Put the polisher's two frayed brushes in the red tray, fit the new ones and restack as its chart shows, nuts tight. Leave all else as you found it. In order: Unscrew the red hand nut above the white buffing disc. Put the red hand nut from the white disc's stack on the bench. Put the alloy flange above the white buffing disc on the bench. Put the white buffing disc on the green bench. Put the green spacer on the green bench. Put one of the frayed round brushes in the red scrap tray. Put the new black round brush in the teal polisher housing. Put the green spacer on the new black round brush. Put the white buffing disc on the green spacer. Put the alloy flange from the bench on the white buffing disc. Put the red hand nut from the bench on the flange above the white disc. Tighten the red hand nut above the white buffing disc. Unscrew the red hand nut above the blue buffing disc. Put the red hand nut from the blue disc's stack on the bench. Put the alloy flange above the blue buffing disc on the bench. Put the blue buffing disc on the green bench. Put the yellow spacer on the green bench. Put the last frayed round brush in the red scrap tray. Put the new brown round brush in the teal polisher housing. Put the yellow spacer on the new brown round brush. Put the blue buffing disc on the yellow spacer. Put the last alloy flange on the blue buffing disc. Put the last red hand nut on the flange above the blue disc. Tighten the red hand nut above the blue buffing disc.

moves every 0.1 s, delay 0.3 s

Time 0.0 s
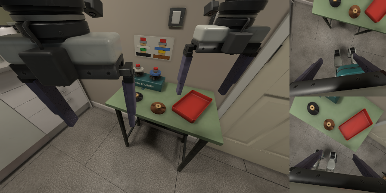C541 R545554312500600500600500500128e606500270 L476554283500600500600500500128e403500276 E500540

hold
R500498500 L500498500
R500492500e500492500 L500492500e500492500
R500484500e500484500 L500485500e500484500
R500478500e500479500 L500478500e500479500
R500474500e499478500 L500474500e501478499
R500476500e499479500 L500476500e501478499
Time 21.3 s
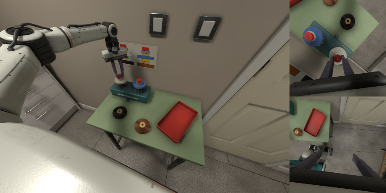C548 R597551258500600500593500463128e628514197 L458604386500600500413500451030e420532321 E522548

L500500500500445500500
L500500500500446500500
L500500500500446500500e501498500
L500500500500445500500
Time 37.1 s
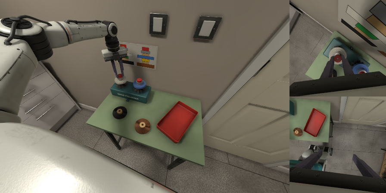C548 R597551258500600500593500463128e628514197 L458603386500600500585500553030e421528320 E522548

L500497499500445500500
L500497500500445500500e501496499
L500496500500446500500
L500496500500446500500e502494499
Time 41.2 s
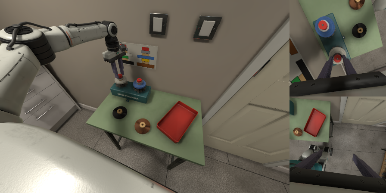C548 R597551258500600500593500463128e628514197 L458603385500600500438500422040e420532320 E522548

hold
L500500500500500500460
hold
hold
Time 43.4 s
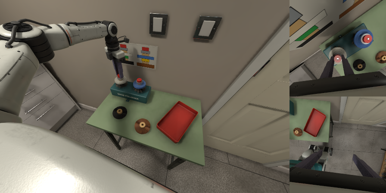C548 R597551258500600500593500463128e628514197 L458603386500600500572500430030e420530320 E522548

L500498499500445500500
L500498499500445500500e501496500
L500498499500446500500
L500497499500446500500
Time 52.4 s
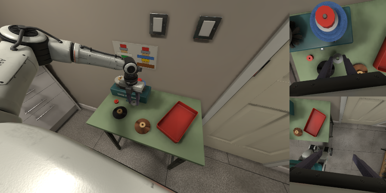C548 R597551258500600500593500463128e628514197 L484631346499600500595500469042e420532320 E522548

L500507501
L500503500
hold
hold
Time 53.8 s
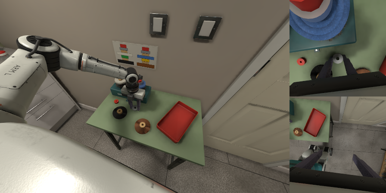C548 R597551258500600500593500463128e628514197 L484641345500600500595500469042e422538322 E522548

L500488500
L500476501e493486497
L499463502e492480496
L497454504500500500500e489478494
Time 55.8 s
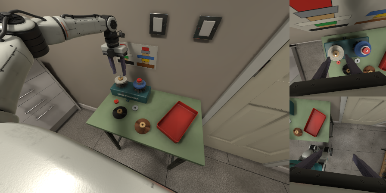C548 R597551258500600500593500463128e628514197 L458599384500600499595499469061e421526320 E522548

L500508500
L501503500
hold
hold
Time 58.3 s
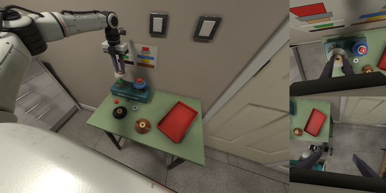C548 R597551258500600500593500463128e628514197 L463594381500600500595500469032e421523319 E522548

L537506464e508494501
L537510464e510497502
L537514465e513499503
L536519467e517503505
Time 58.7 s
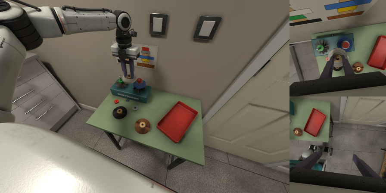C548 R597551258500600500593500463128e628514197 L479593366499600501595501469032e421520318 E522548

L534524469e519506506
L531530471e520508506
L527535473e521511506
L523539478e521515506
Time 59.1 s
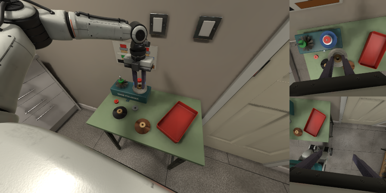C548 R597551258500600500593500463128e628514197 L495600351499600500595501469032e427519320 E522548

L519544482e521519506
L514547487e518521505
L509547491e515523504
L505540495e512521503
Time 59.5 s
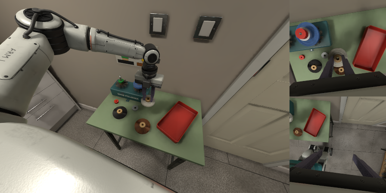C548 R597551258500600500593500463128e628514197 L506616340499600500595501469032e436524322 E522548

L502527499e505513501
L501516500
L500509500
L500504500
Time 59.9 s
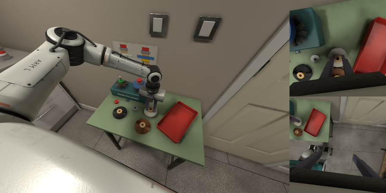C548 R597551258500600500593500463128e628514197 L510635337500600500595500469032e443534324 E522548

L500502500
hold
hold
hold
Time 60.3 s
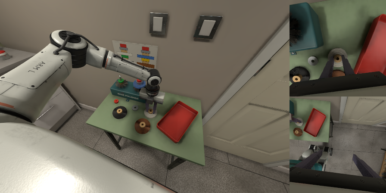C548 R597550258500600500593500463128e628514197 L510637337500600500595500469032e444535324 E522548

L500500500500500500529
hold
hold
hold
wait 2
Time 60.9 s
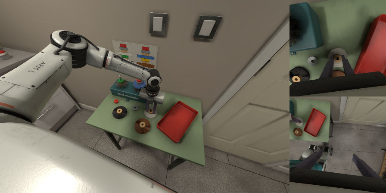C548 R597550258500600500593500463128e628514197 L510638337500600500595500469042e445536324 E522548

L500496500
L500488500
L499476501
L497463503
L493455506e487477497
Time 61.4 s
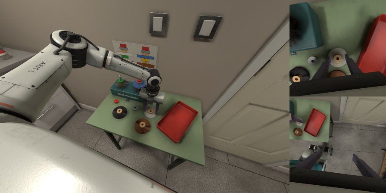C548 R597550258500600500593500463128e628514197 L510637337500600500595500469061e444535324 E522548

L488452511e482474495
L483454516e480477494
L477459521
L473464526
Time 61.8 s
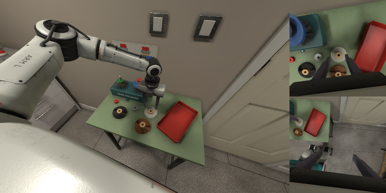C548 R597551258500600500593500463128e628514197 L509623338500600500595500469061e440528324 E522548

L469470529
L466476532
L465481534e483497495
L463487535e486499496
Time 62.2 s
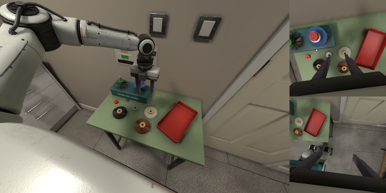C548 R597551258500600500593500463128e628514197 L499605347500600500595500469061e430521321 E522548

L462491536e488502497
L462496536e492504499
L462500536
L462504536
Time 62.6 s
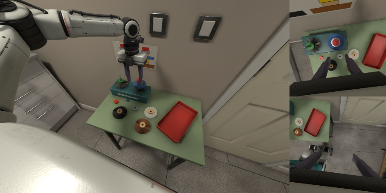C548 R597551258500600500593500463128e628514197 L484596361501600500595499469061e422520319 E522548

L464508535
L470513529
L481517518
L491524509
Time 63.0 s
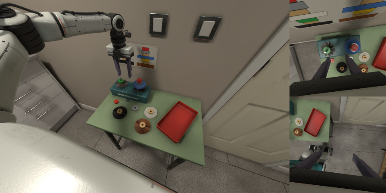C548 R597551259500600500593500463128e628514197 L467595377500600499595499469061e420523319 E522548

L497532504e502510502
L500533501
L501526500
L500516500
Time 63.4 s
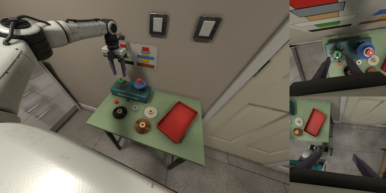C548 R597551258500600500593500463128e628514197 L458603385500600499595500469061e421529320 E522548

L500507500
L500503500
hold
hold
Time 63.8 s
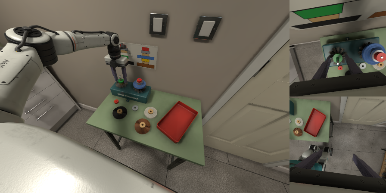C548 R597551258500600500593500463128e628514197 L458614386500600500595500469061e422533321 E522548

hold
L500499500500500500460
L500499500500500500460
L500500500500500500460
L500500500500500500460
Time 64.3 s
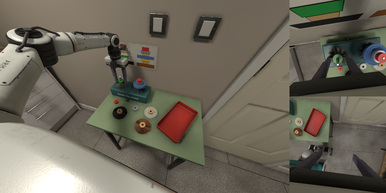C548 R597551258500600500593500463128e628514197 L458615386500600500595500469061e422533321 E522548

L500500500500500500461
hold
L500497500
L500490500
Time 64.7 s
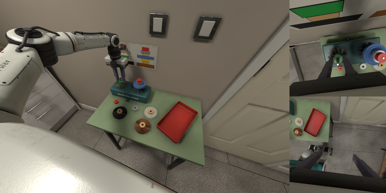C548 R597551258500600500593500463128e628514197 L458615386500600500595500469038e422533321 E522548

L500480500
L500472500
L499468499
L499469497
L494476490e488485493
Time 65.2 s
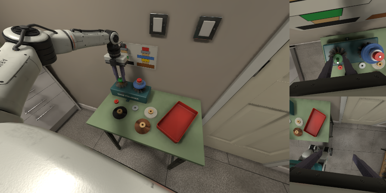C548 R597551258500600500593500463128e628514197 L458611386500600500595500469038e421531321 E522548

L485485478
L478497467
L475509461
L475519461
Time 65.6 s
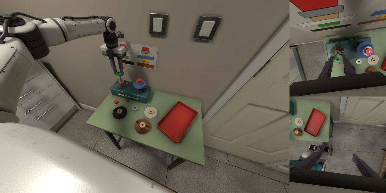C548 R597551258500600500593500463128e628514197 L457598384500600500595500469038e418526319 E522548

L477526464e464509477
L479533467
L482538471
L485543476
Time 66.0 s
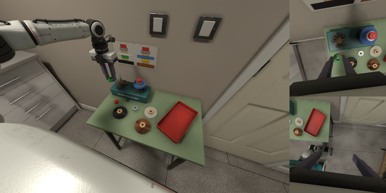C548 R597551258500600500593500463128e628514197 L447600368500600501595500469038e400526309 E522548

L488546481
L491546486
L494546490
L497539495
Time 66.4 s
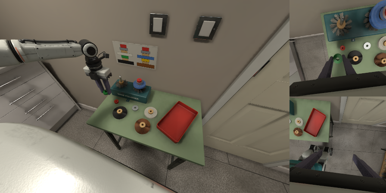C548 R597551258500600500593500463128e628514197 L439617356500600500595500469038e389532302 E522548

L499527498
L500515500
L500509500
L499505500
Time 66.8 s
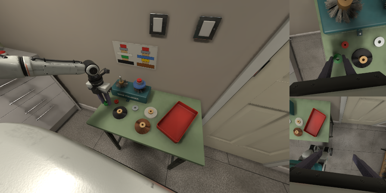C548 R597551258500600500593500463128e628514197 L436636351500600500595500469038e388538302 E522548

hold
L500500500
hold
hold
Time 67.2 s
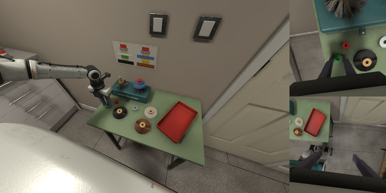C548 R597551258500600500593500463128e628514197 L436641351500600500595500469038e389539302 E522548

L500500500500500500523
hold
hold
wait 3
L500496500
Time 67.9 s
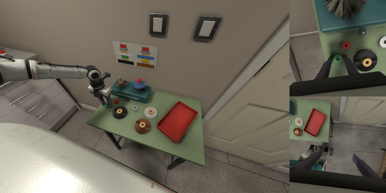C548 R597551258500600500593500463128e628514197 L436641351500600500595500469059e389539302 E522548

L500489500
L501478501
L502464502
L504455505
